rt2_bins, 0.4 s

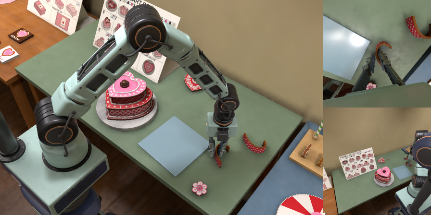R 424 -304 34, 0 0 -100, 63 -78 0, 18. Base. Camera -253 -627 1074, 51 44 -74, 65 -76 -1

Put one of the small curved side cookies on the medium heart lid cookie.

0 128 128 127 127 129 128 241 128 128 128
